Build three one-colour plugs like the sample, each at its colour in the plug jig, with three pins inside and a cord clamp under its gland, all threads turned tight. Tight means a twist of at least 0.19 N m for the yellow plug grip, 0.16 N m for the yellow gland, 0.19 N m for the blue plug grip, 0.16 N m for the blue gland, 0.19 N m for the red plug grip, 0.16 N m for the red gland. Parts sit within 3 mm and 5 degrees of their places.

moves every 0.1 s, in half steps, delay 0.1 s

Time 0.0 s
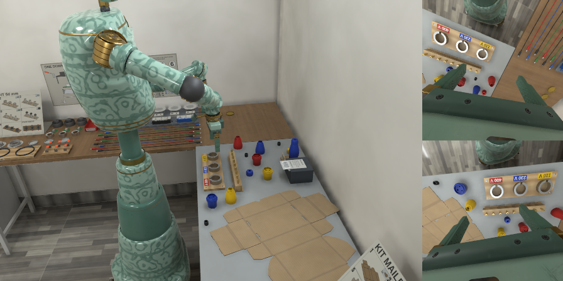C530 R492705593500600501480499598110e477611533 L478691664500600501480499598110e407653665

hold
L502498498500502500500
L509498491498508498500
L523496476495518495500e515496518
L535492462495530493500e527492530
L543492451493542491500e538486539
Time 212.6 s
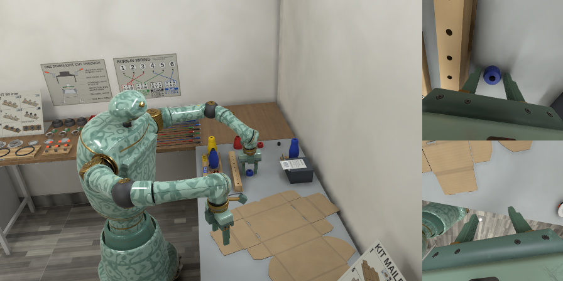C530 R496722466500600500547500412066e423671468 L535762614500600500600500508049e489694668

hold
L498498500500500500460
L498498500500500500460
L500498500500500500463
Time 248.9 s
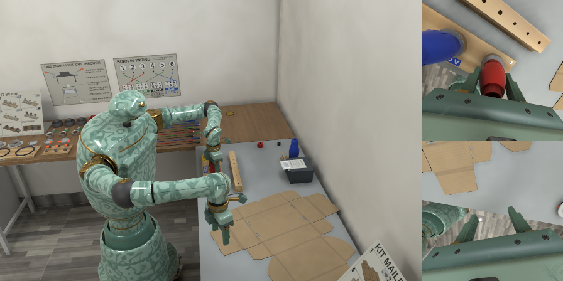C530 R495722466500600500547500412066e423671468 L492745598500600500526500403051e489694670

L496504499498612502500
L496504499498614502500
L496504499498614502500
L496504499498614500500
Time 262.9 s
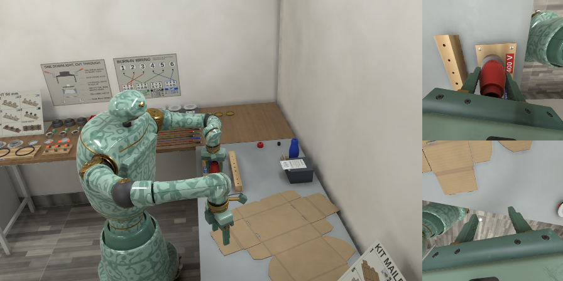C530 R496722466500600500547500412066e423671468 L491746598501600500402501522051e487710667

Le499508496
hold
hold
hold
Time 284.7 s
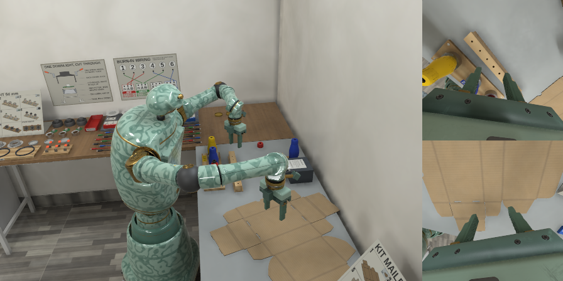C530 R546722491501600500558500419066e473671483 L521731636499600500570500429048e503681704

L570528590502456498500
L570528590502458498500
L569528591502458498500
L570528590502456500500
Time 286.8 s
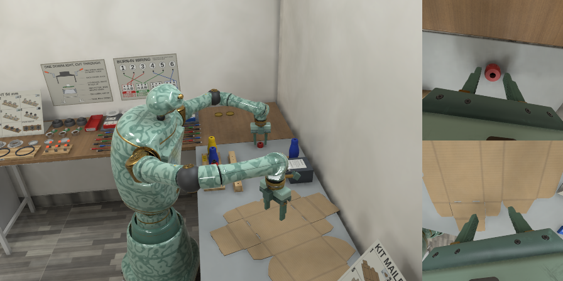C530 R546722491500600500558500419066e473671484 L557760682500600500600500495048e493696715

L500512498
L500504500
hold
hold
hold
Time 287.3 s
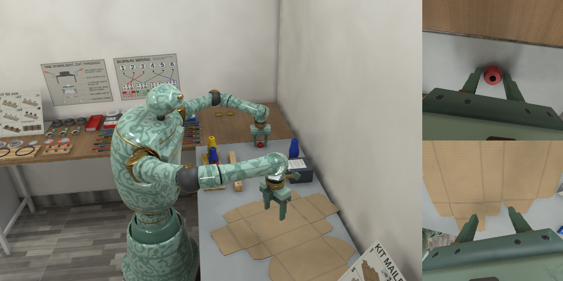C530 R546722491500600500558500419066e473671484 L557762682500600500600500495048e494697715

hold
L500498500
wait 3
L498498500500500500460
L498498500500500500460
L500498500500500500460
L500500500500500500490
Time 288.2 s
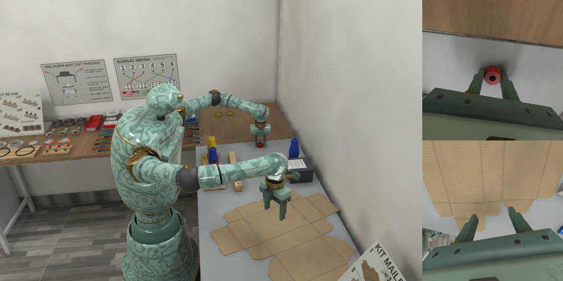C530 R546722491500600500558500419066e473671484 L557762682500600500600500495035e494697715

L498482498500498500490
L495454497500496500490
L485428484500488500500
L470416460500474500500
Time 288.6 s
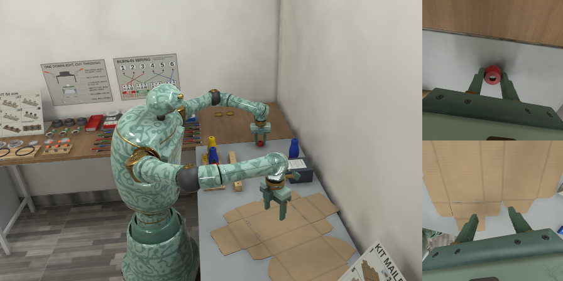C530 R546722491500600500558500419066e473671484 L557758682500600500600500496035e493695715

L452420439500464500500
L440438422500458502500
L432456413500456502500e507468493
L430466410500454502500
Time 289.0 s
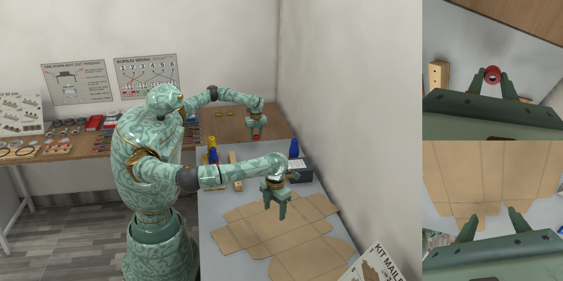C530 R546722491500600500558500419066e473671484 L548742670501600500598499519035e492689716

L429468408498454502500
L429468408498456502500
L427468406498454502500
L427470406500454502500
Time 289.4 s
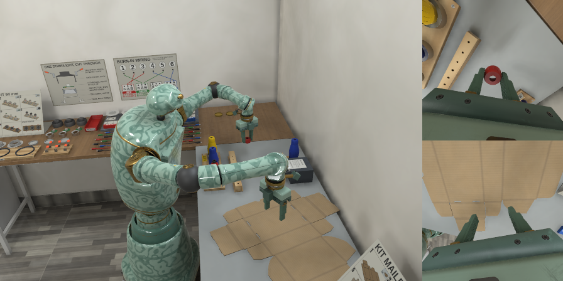C530 R546722491500600500558500419066e473671484 L534736651501600500587499550035e496683712

L427470408500454502500
L429470408498456502500
L427468408498456502500
L427468408498454500500
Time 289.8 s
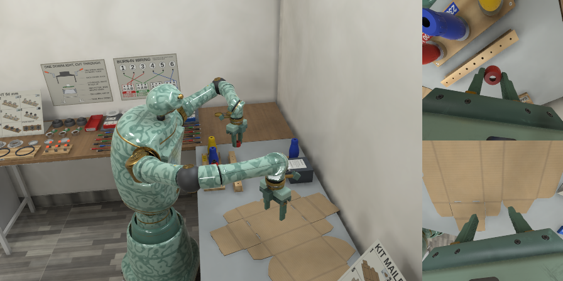C530 R546722491500600500558500419066e473671484 L520729632500600500566499575035e503673702

L429470408498454500500
L429470408498456502500
L429474408500458502500
L432482413500462500500
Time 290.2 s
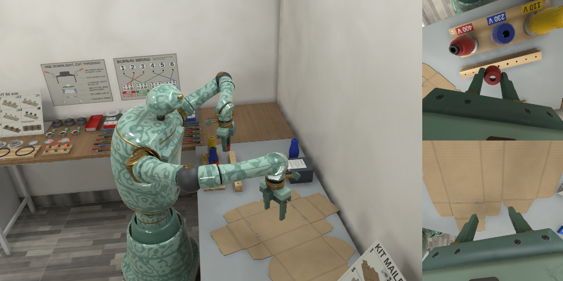C530 R546722491500600500558500419066e473671484 L505723613500600500538500592035e508659684

L444500428498470500500
L465524455496482501500
L481530479
L491518491498498502500
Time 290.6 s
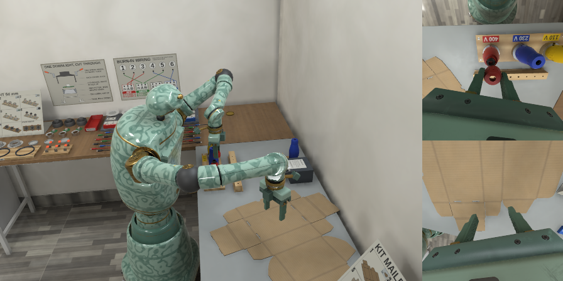C530 R545722491500600500558500419066e473671484 L494723598501600500518499598035e509651666

hold
hold
hold
L494502501
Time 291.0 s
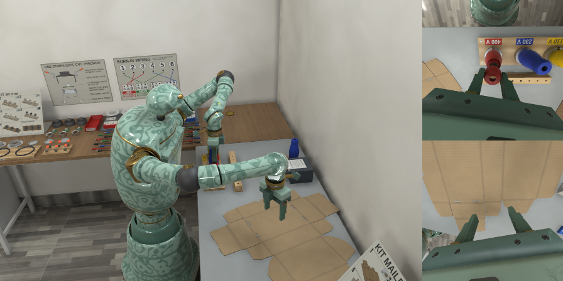C530 R546722491500600500558500419066e473671484 L493725597500600500517500599035e510652665

L488506502
L488506502
L492506501
L496508501
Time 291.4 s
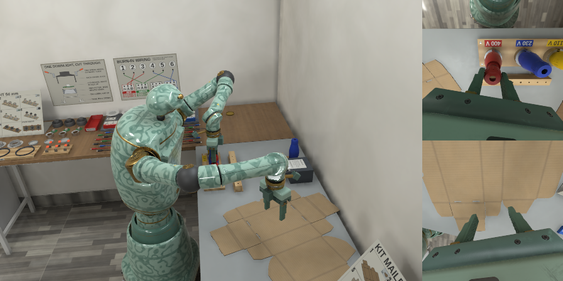C530 R546722491500600500558500419066e473671484 L492726597500600500517500599035e510652664

L498514500
L498518500
L498518500500508500500
L500510500500548500500
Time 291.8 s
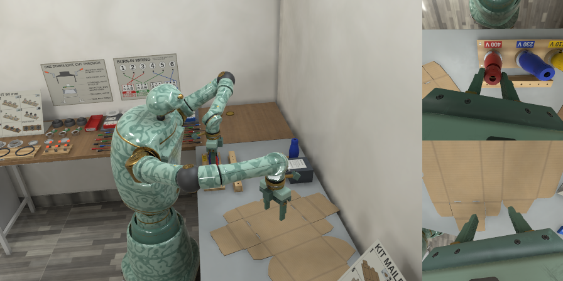C530 R546722491500600500558500419066e473671484 L491729597499600500517500598035e511653663

L498508500498592500500
L498508500498618500500
L498508498498624500500
L498506498500622502500e524562496
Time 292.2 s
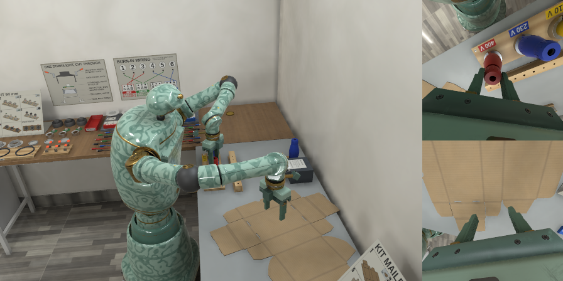C530 R546722491500600500558500419066e473671484 L491730597500600500566500575035e514660664

L498506498500622502500
L498506498498620500500
L498506498498622500500e518566497
L498506498498622502500
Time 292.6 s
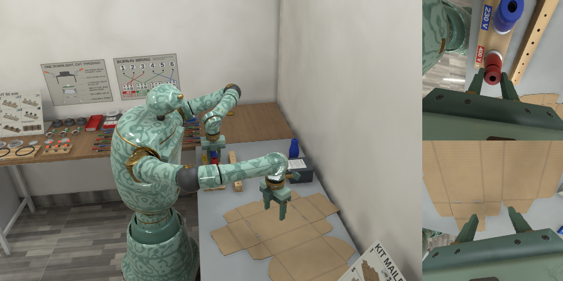C530 R546722491500600500558500419066e473671484 L491730597500600501600500497035e518671663

L498506500498624502500
L498506500498622500500e509562493
L496506501498622500500
L498506498498622500500e504564487
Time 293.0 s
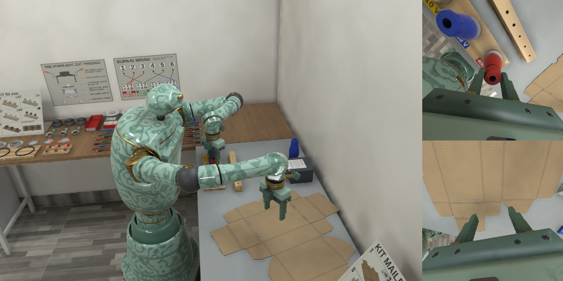C530 R546722491501600500558500419066e473671484 L491730597500600500562500421034e521683662

L498504498498622502500
L498504498498624500500
L498504498498624500500e501534496
L498504498498624500500e500516500
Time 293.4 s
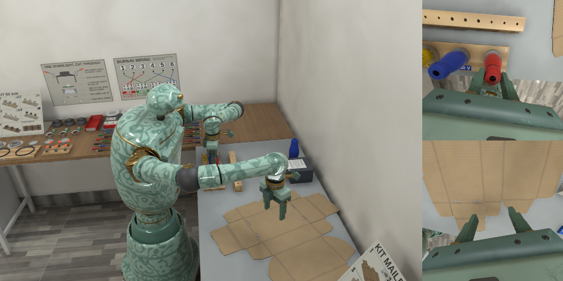C530 R546722491500600500558500419066e473671484 L491730598500600501479501402034e521693660

L498504498498622502500e501508504
L498504500498622502500e498512502
L498504500496624503500e499512504
L498504498498620502500e501508504
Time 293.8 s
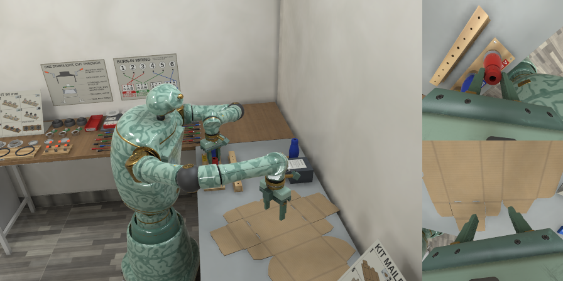C530 R546722491500600500558500419066e473671484 L491730598501600501411501455034e521694659

L498504498498614502500e500506502
L498502498498574502500
hold
L498502498498506502500
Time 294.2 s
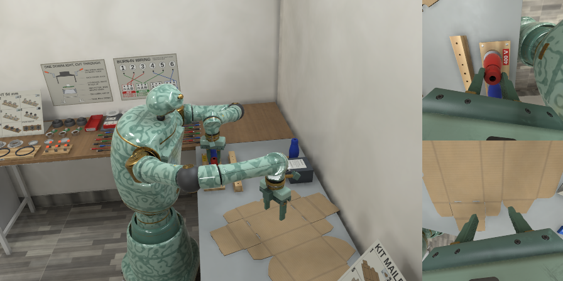C530 R546722491500600500558500419066e473671483 L492730598501600500403501526034e521695660

hold
hold
L498502498498500500510
hold
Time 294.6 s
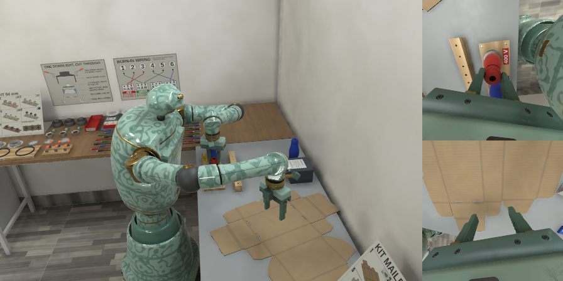C530 R546722491500600500558500419066e473671483 L492730598501600500404500528034e521695660

L498500500500492502500
L498498500500454502500
L498496500500414500500
L498496500500392498500
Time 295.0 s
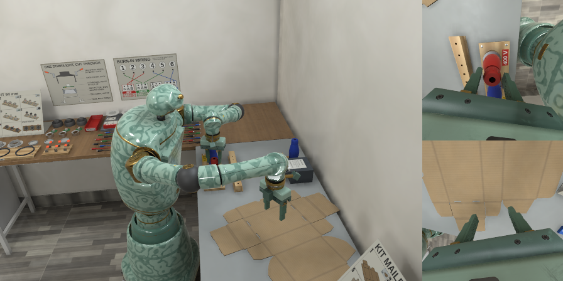C530 R546722491500600500558500419066e473671483 L491731597500600500401500515044e521694660

L498498500500386500500
L500498500500386500500e493450509
L500498500500388500500
L498498502500388500500
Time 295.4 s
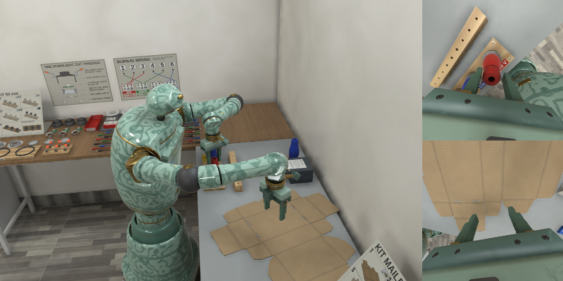C530 R546722491500600500558500419066e473671484 L491730597500600500421500439044e521682662

L498500502500386500500
L500498500502388500500
L500498500502388500500
L498498500500388500500e486456504
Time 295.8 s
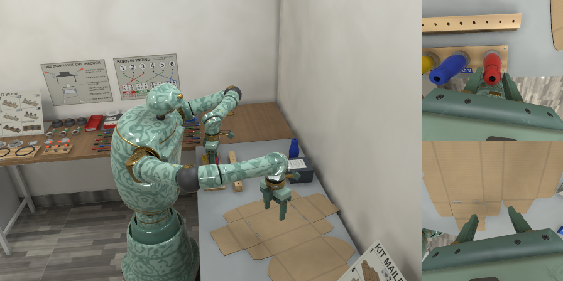C530 R546722491500600500558500419066e473671484 L491730597500600500490500400044e518671664

L498500502500388500500
L498500502500386500500
L500498500502386500500
L498498500502388500500
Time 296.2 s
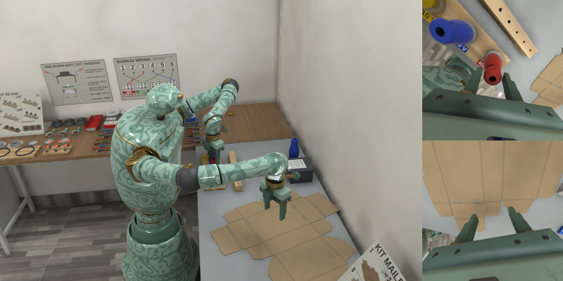C530 R546722491500600500558500419066e473671484 L491731597500600500567500426044e515661664

L500498500500388500500
L498498500500388500500
L498498500500388500500
L498498500502388500500
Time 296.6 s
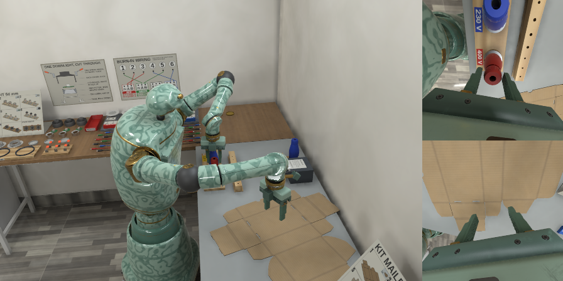C530 R546722491500600500558500419066e473671484 L491730597499600500600501498044e509650662

L500500500502388500500
L500500500500388498500e468460487
L500498502500394498500e481478495
L498498502500432500500
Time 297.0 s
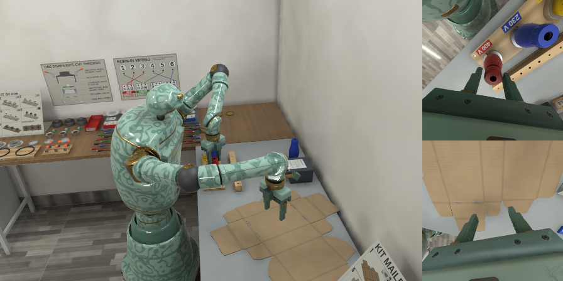C530 R546722491500600500558500419066e473671484 L491730597500600500570500572044e502640659

L500498500500474500500
hold
L498500500
L498500500500502500460
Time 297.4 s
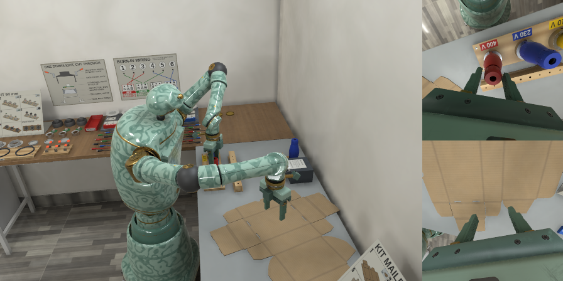C530 R546722491500600500558500419066e473671484 L491730597500600500544500590044e501639659

L498500500500502500460
L498498500500500500465
hold
L500498500500508500500
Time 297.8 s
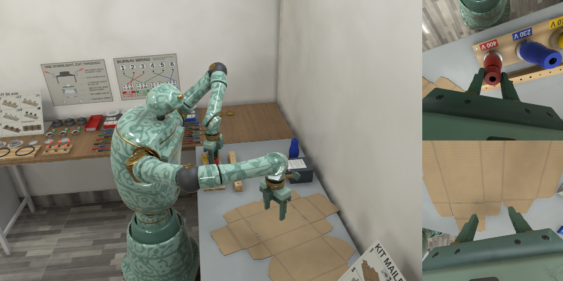C530 R546722491500600500558500419066e473671484 L491730597500600500545500589035e501639659

L498500500500546500500
L498500500500588500500
L498500500498610502500
L500500500498612502500
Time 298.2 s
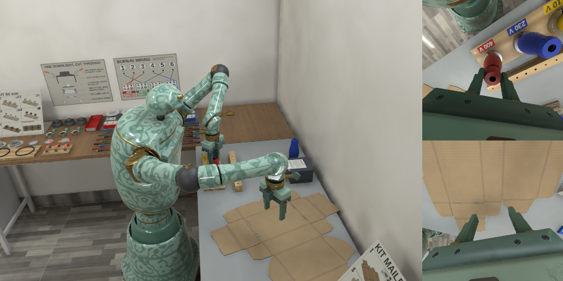C530 R546722491501600500558500419066e473671484 L491730597500600500571500571035e504643660

L498500500500612500500
L498500500500614500500
L498498500498614500500
L498500500498612502500
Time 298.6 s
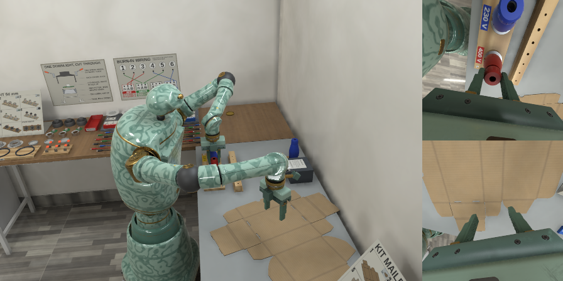C530 R546722491501600500558500419066e473671484 L491731597500600501600500496035e512654663

L498500498498612502500
L498500498500614500500
L498498498498614500500
L498498498498612500500
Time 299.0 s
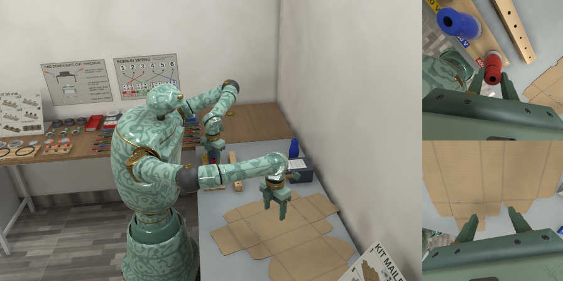C530 R546722491500600500558500419066e473671484 L491731597500600501565501424035e516665664

L498500500498612502500
L498500498498612502500
L498500498498614500500e514562498
L498500498498612500500
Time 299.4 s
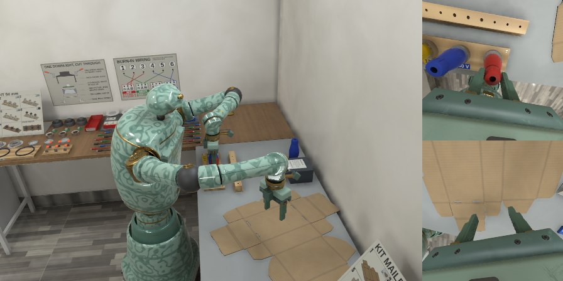C530 R546722491500600500558500419066e473671484 L492731597500600501488501401035e519676663

L498500498498614502500
L498500498498612502500
L496500499498614500500
L496500499498614500500e502558490
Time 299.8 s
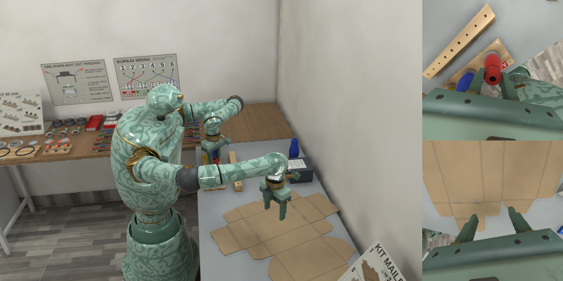C530 R546722491500600500558500419066e473671484 L492731597500600501419501441035e521687662

L496498499498614502500e501548492
L498500498498612502500e500526498
L498500498498614502500e500510502
L496498499498606502500
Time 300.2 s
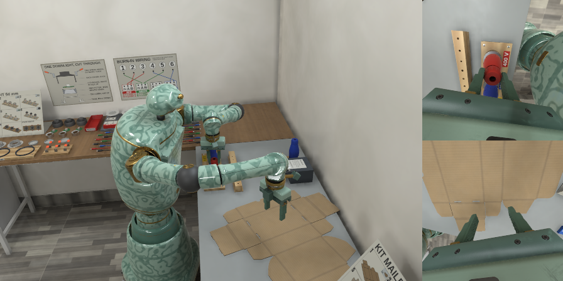C530 R546722491500600500558500419066e473671484 L492731597501600501402501520035e521695660

L496498499498568502500
L498498500498526500500
L498498500
hold
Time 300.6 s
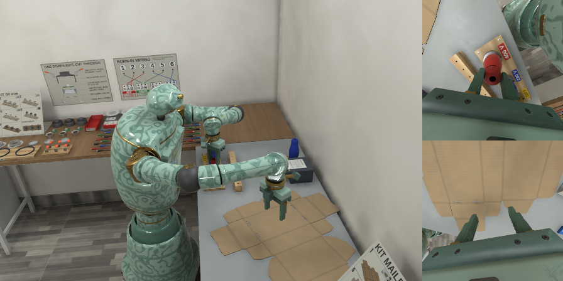C530 R546722491500600500558500419066e473671484 L491731597500600500424500565035e521697659

L498498498500500500510
L498498500500500500509
L498500500
hold
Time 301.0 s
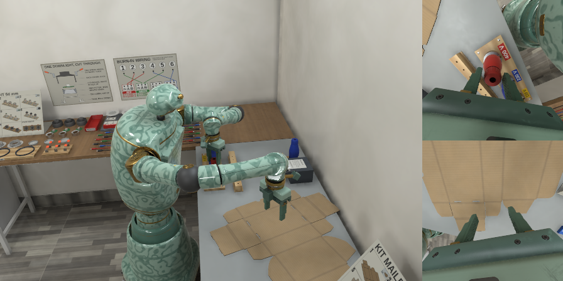C530 R546722491500600500558500419066e473671484 L491731597501600500424500565044e521697659

L498500500500492500500
L498498500500454500500
L500498500500412500500
L500498502500392500500
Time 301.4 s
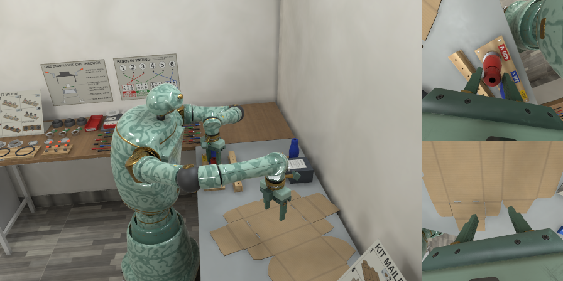C530 R546722491500600500558500419066e473671484 L491731597501600500416500555044e521696660

L498498502500388500500
L498500500500388500500
L500500500500386500500
L500498500500386500500
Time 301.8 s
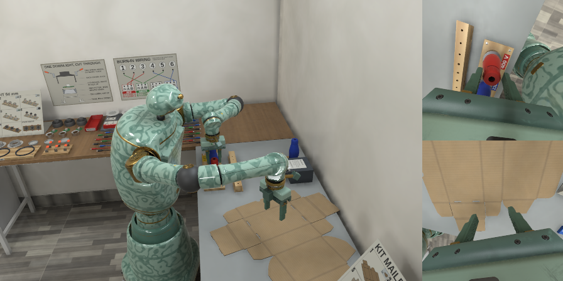C530 R546722491500600500558500419066e473671484 L491731597500600500403500478044e521684662

L498498500500388500500
L498498500500388500500
L500498502500388500500
L500498502502388500500e486452502
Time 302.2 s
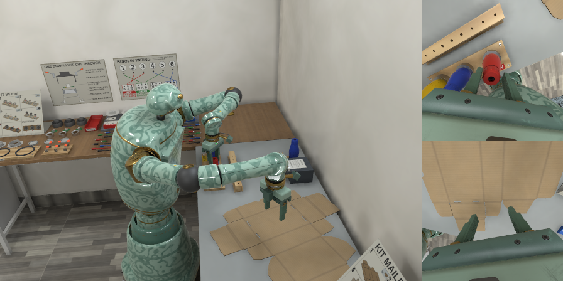C530 R546722491500600500558500419066e473671484 L491731597500600500451500413044e519673664

L498498500502386500500
L498498500500388500500
L498498500500388498500
L500500502502388500500
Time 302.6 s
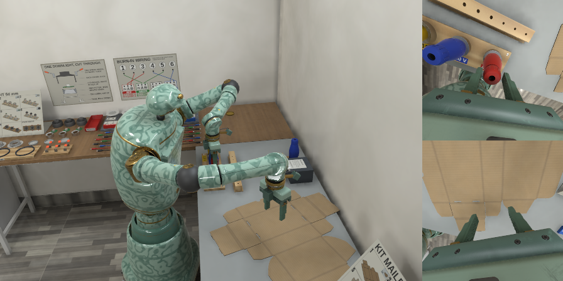C530 R546722491500600500558500419066e473671484 L491731597500600500531500405044e515663664

L498500500502386500500
L498498500500388500500
L498498500500388498500
L500498500500388500500
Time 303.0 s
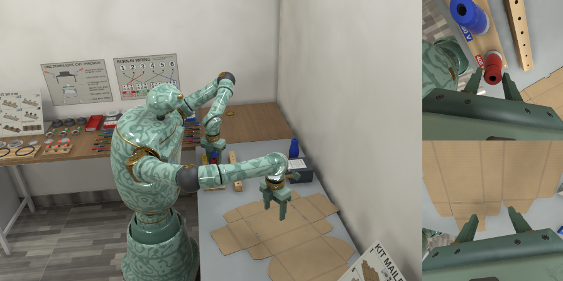C530 R546722491500600500558500419066e473671484 L491731597500600500591500458044e510652662

L500498500500388500500
L500498502500386500500
L498500502500388500500e472466488
L498498500500388500500e487486494
